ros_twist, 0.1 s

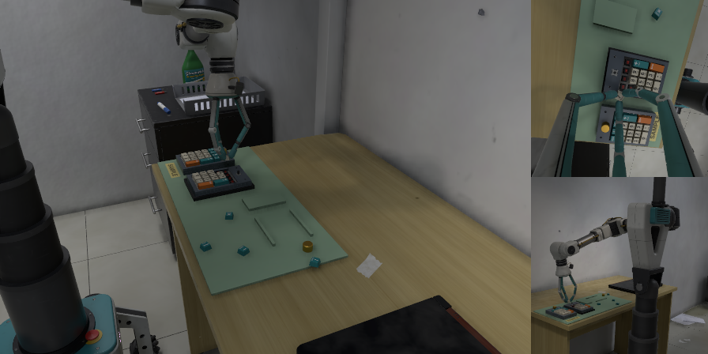R 495 12 63, -7 -19 -98, -95 32 1, 13, tips 0 -11 199, 12 6 200, -12 6 200. Base. Camera 222 -960 528, 32 82 -47, 93 -37 -2

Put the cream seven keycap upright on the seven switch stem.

twist: {linear: {x: -0.046, y: -0.019, z: -0.034}, angular: {x: 0.00, y: 0.06, z: 0.59}}
gripper: {position: 0.000}
thumb: {thumb_x: 0.000, thumb_y: 0.000, thumb_z: 0.000}
index: {index_x: 0.000, index_y: 0.000, index_z: 0.000}
middle: {middle_x: 0.000, middle_y: 0.000, middle_z: 0.000}
cmd_vel: {linear: {x: 0.000, y: 0.000}, angular: {z: 0.00}}
